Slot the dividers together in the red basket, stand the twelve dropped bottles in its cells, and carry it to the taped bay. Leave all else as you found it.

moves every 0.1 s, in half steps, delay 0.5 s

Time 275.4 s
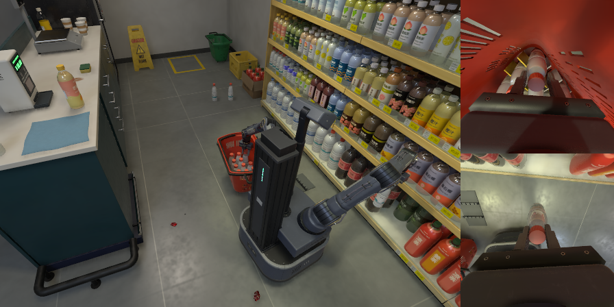C541 R725775487500600500549500413030e667700437 L535865659500600500586500450043e566753611

hold
hold
hold
hold
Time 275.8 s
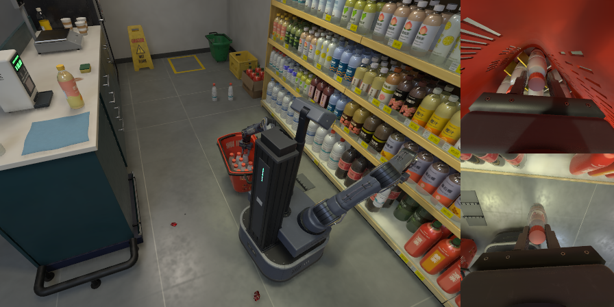C541 R725775487500600500549500413030e667700437 L535865659500600500586500450043e566753611

R474496494500494500500 L500474500
R444496490500486500500 L498446500500500500516
R414496485500478500500 L498416500502498500500e514444486
R400498483500474500500 L496404498500494500500
R392496481500472500500 L492396498500486500500
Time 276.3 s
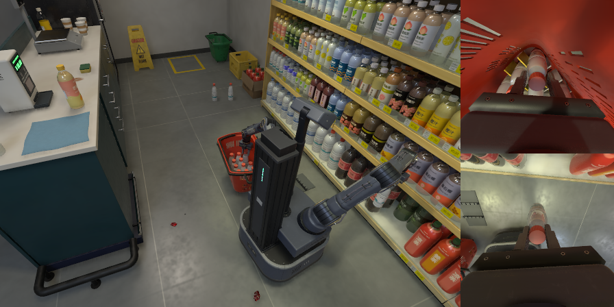C541 R725775487500600500549500413030e667700437 L535865659500600500586500450043e566753611

R388496481500470502500 L482394498500476500500
R390496481500472502500 L482396496500470500500
R390498481500472502500 L486394496500466500500
R390496481500472500500 L498394496500466500500
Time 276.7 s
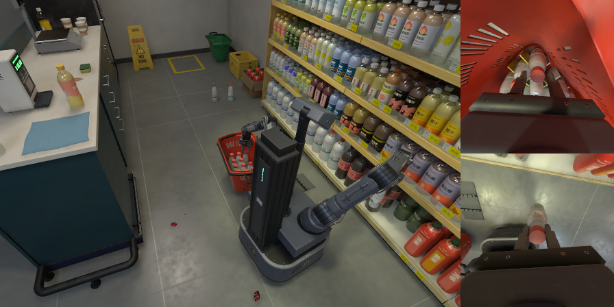C541 R715775485500600500557500418030e660696432 L534855659500600500587500450045e568746609

R394496481500472500500 L508396496500466500500
R414496485500478502500 L518400500500468500500
R436498489500484502500 L518400502500470500500e520464476
R466498494500492502500 L512420502500478500500
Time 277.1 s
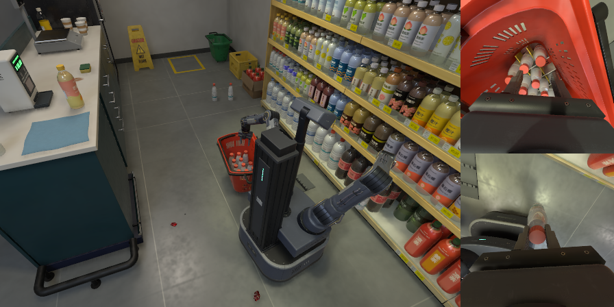C541 R695775482500600500571500429030e646693423 L532837659500600500592500461059e569734604

R488496498500496500500 L506440502500486500500
L502468502
L502486500
R500498498
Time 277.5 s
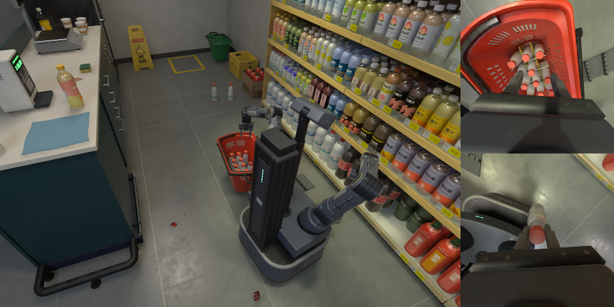C541 R671775478500600500584500446030e634692413 L533813658500600501599500487059e571723597

hold
hold
B500500501
B500500504
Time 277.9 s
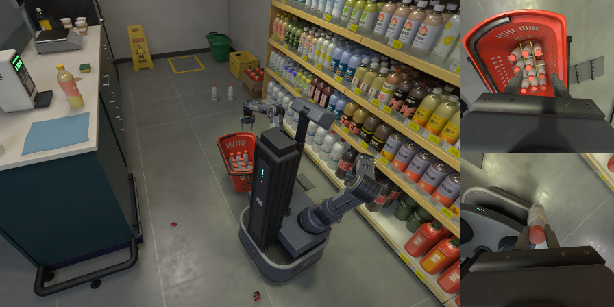C541 R667775478500600500586500449030e632693412 L534800659499600500600501499059e573719594

B499500507
B499499509
B499499510
B499499512
B499499515
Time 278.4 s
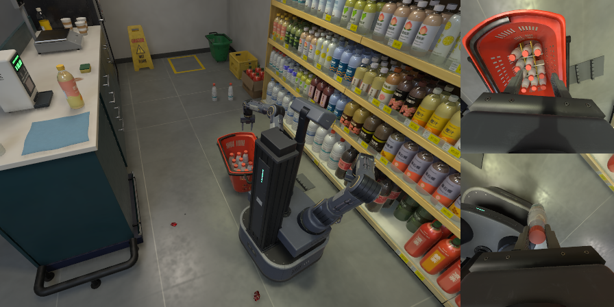C541 R667775478500600500586500449030e632693412 L534800659499600500600501498059e573719594

B499499516
B499499517
B499499517
B498499518
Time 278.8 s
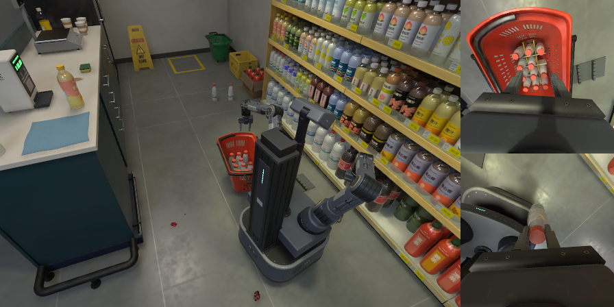C541 R667775479500600500587500451030e633693412 L530800657499600500600501501059e570719594

B498499518
B499499517
B499499516
L500498500 B499499514
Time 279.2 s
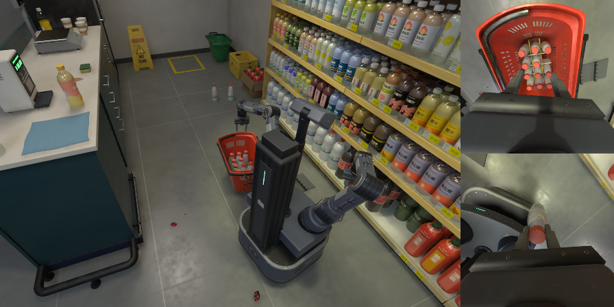C541 R666775482500600500589500455030e636693414 L522800654499600500600501505059e565719592

B499500513
B499500511
B499500508
B499499506
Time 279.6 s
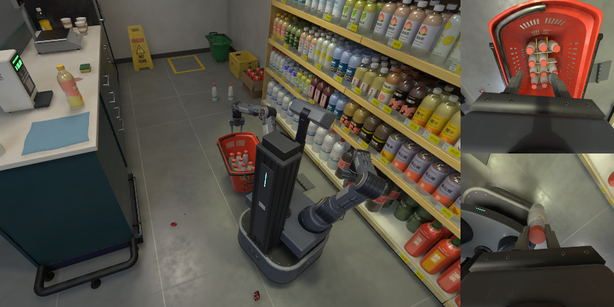C541 R666775486500600500592500460030e639693416 L512800650499600500599500510059e559719590

hold
B500500502
B500500502
B500500505
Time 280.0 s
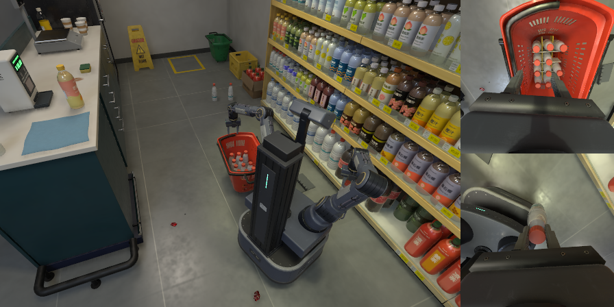C541 R665775489500600500593500463030e641693418 L506800647499600500599501514059e554719589

B500499507
B499499510
B499499511
B499500514
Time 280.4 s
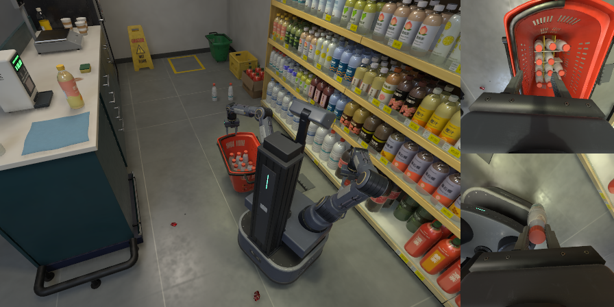C541 R665775489500600500593500464030e641693418 L504800646499600500599500515059e553719589

B499500515
B499499517
B499499517
B498499518
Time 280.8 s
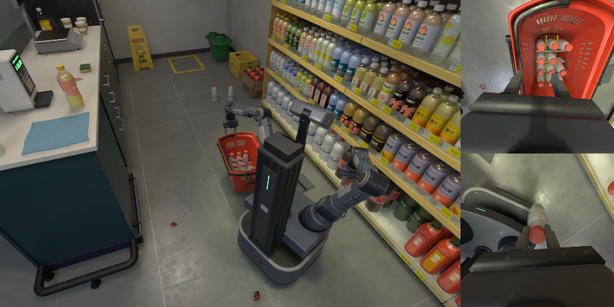C541 R665775490500600500594500466030e643693419 L501800644499600500599501517059e551719588

B498499517
B499499517
B499499517
B499499516
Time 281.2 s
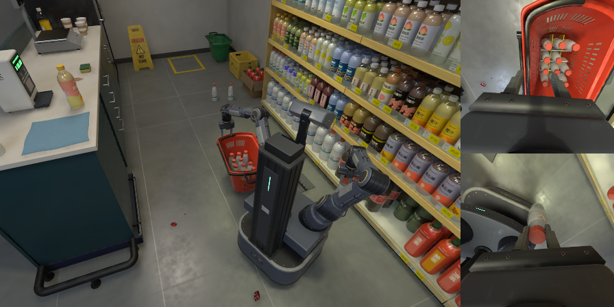C541 R664775493500600500595500469030e645693421 L494800640499600500598501521059e546719586

B499499513
B499499511
B499500510
B499500508
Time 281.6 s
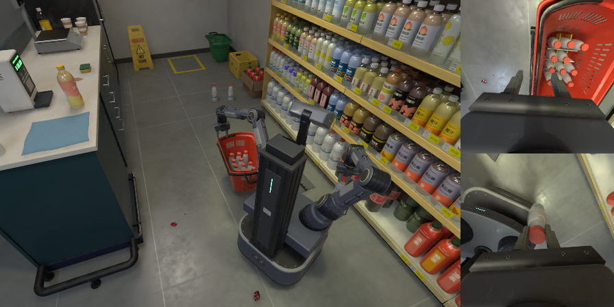C541 R662775497500600500597500475030e647693424 L485800634499600500597500526059e540719583

B500500504
hold
B500500502
B499500504
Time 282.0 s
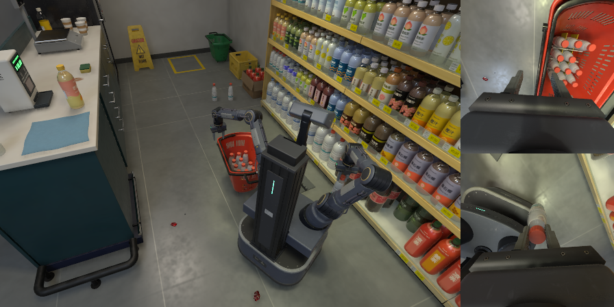C541 R662775499500600500598500479030e649693426 L479800630499600500595500530059e536719581

B499499506
B499499508
B500499511
B499500514
